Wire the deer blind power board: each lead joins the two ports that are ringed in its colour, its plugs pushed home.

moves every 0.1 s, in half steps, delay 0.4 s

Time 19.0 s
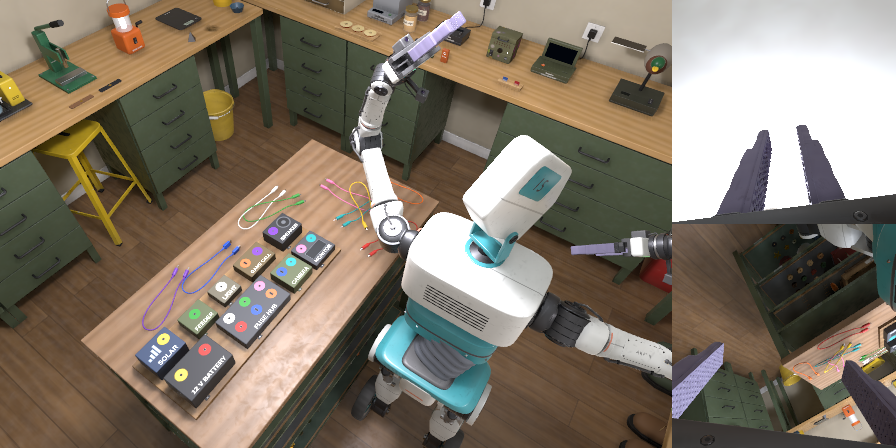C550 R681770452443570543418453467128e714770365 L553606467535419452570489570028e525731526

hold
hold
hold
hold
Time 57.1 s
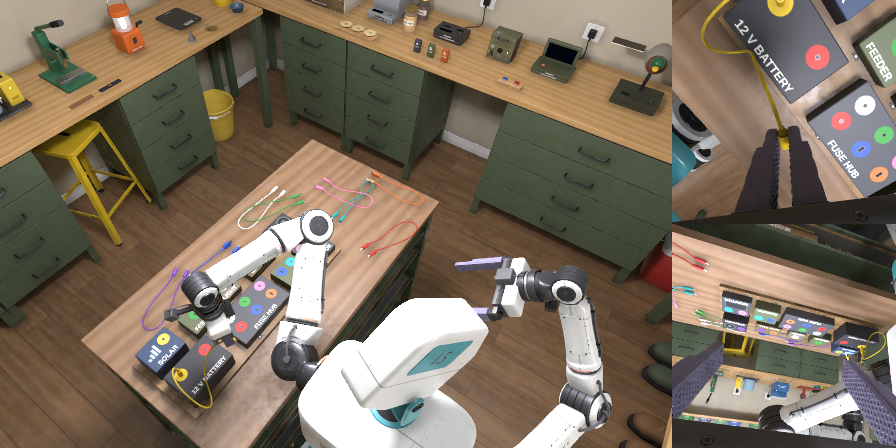C550 R568736398428562533459500409128e637756338 L431781388503600501452500588011e489721430

L404470547478470525500
L401484539476470524500
L398508526475470522500
L398532513473470521500
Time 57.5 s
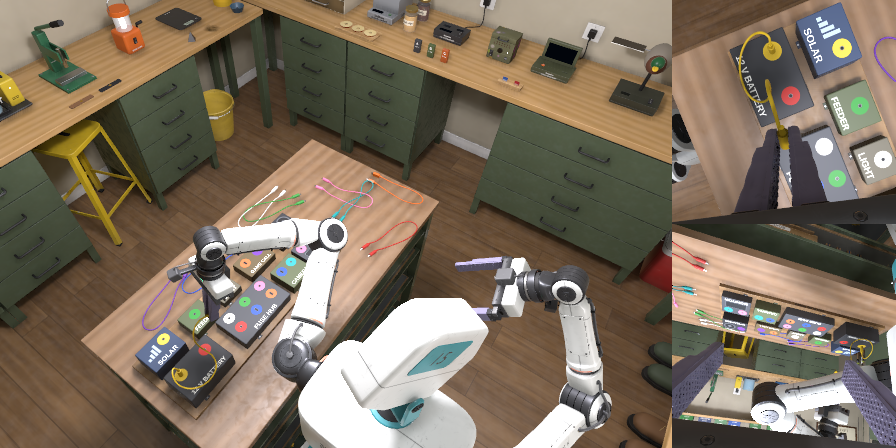C550 R568736398428561533459500409128e637756338 L417769399483597484432501573011e494733434

L408556496472472518500
L421572480471472515500
L439576470474474514500
L455572469475476511500
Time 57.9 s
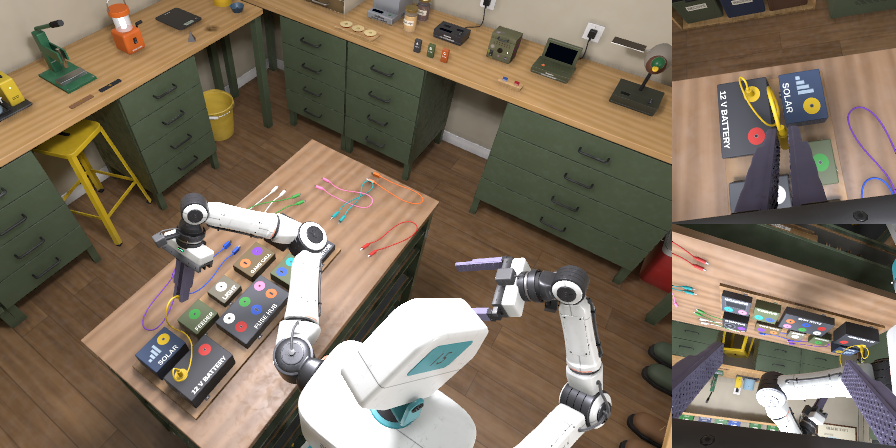C550 R568736398428561533459500409128e637756338 L396766408474588460417501555011e479744438

L470560473481480509500
L480546480486486507500
L492524490492494503500
hold
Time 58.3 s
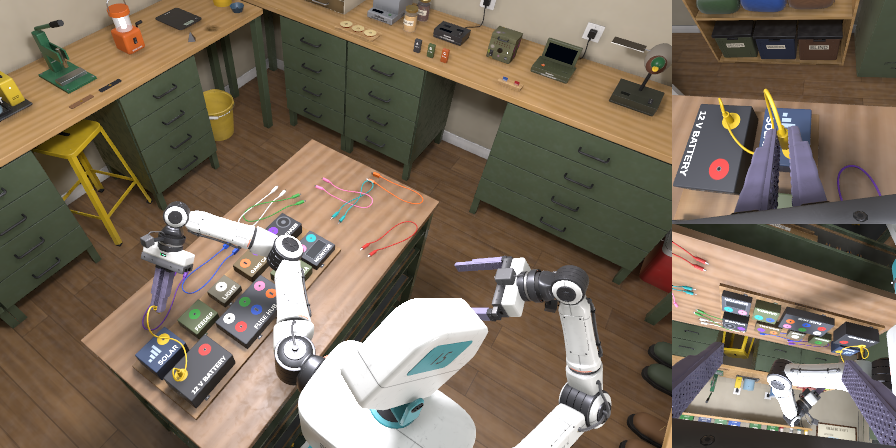C550 R568736398428561533459500409128e637756338 L379780405476573436407500536011e465759437

hold
hold
hold
hold
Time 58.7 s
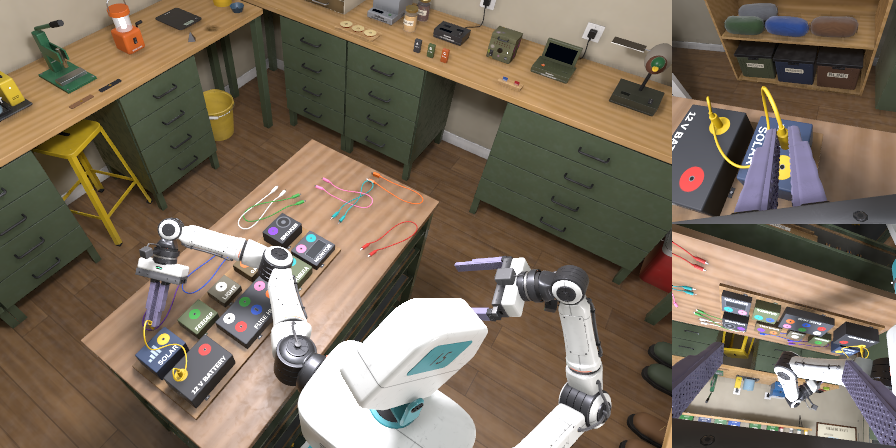C550 R568736398428562533459500409128e637756338 L374791400480563425403499525011e459767435

L499500502
hold
hold
hold
L506520496
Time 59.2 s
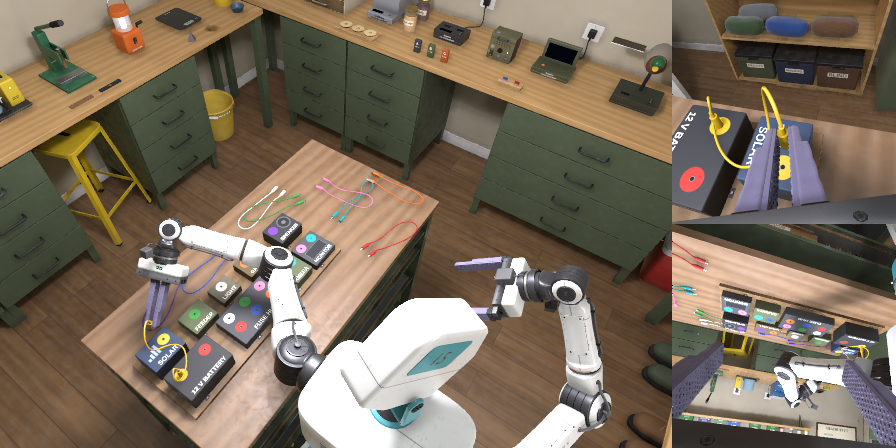C550 R568736398428562533459500409128e637756338 L374790400480563425403499525011e459767435

L513542495501500498500
L513548495
L510544498
L505534498
L503524499
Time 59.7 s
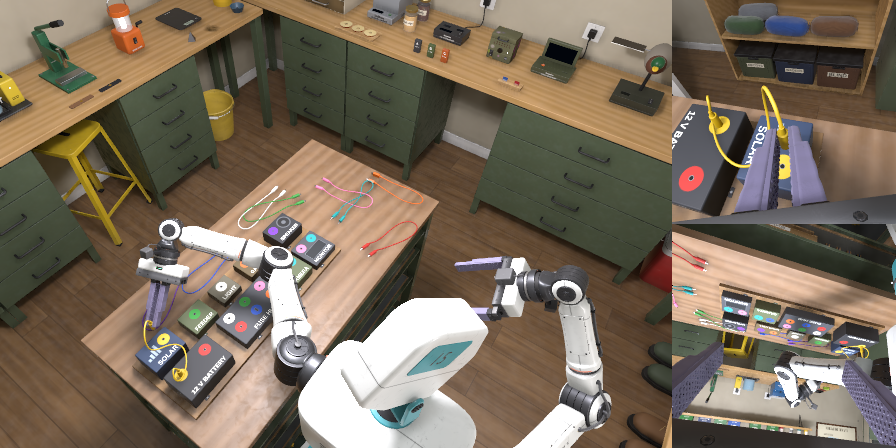C550 R568736398428561533459500409128e637756338 L375792400480563425403499525011e459768435

L500520500
L499518502
L500516500
L500516500
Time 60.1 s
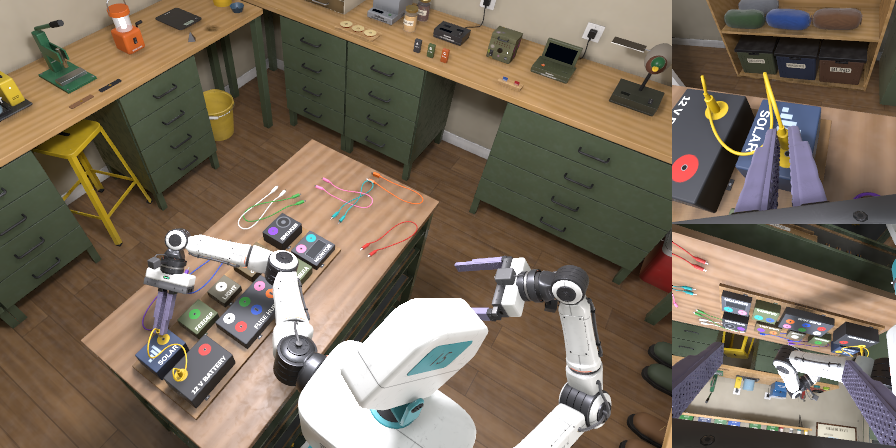C550 R568736398428562533459500409128e637756338 L377802399481564425403500525011e463772435

L501518503
L501522503
L501526503
L501528503
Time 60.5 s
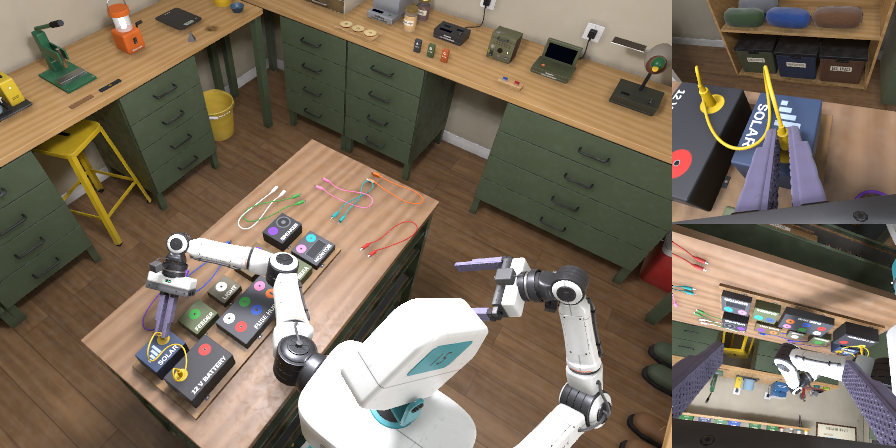C550 R568736398428561533459500409128e637756338 L377805399480563425403500525011e463774435

L501536503
L500542504
hold
hold
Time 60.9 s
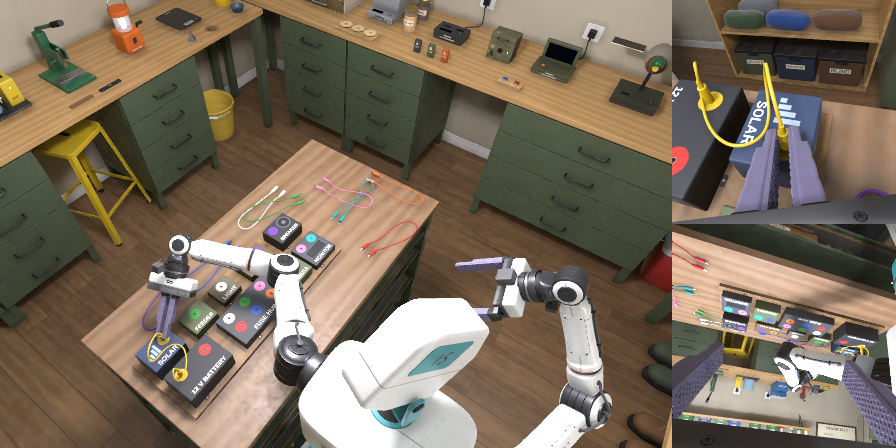C550 R568736398428561533459500409128e637756338 L377807399480562424403499525011e463775434

L501544503
hold
L501540503
L502520501506500496500
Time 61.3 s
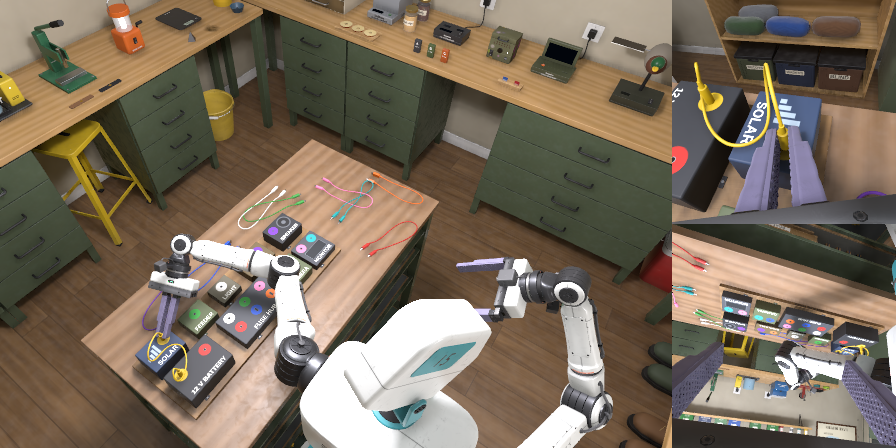C550 R569736397428561533459500409128e637756338 L377807400479560423403498525011e463776434

L500500500503500499517
L500496500500498500500
L501496498
hold
hold
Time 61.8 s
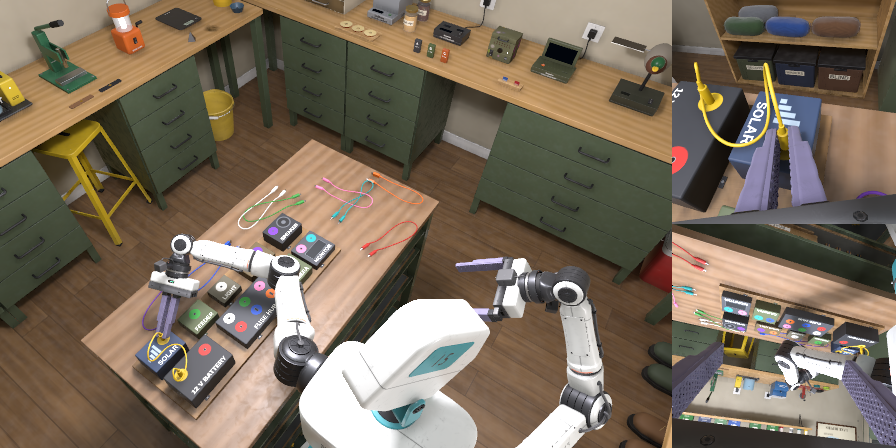C550 R568736397428561533459500409128e637756338 L377807400479559422403498526011e463776434

hold
L500498504
L503484517501500498500
L509466533502500496500
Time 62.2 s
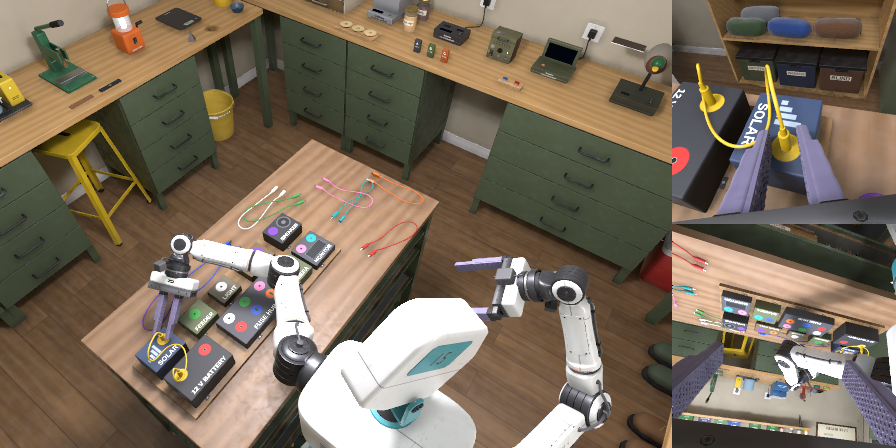C550 R568736398428561533459500409128e637756338 L377806399479559422403498525028e463776434

L512440545509502495500
L512418551518504495500
L511408543530508492500
L508406530542510486500
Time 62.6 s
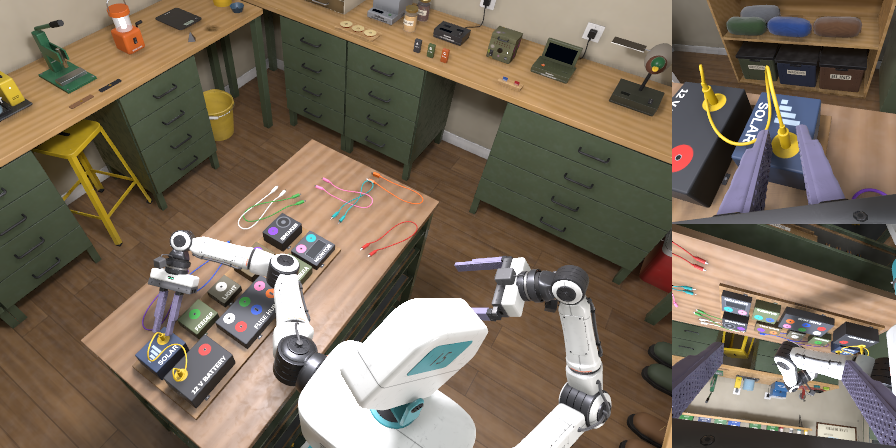C550 R568736398428562533459500409128e637756338 L378804402480560423403499525028e463775434

L504402520547510484500
L502410516547510484500
L502444538545510483500e485396480
L506486564543510482500e495400476
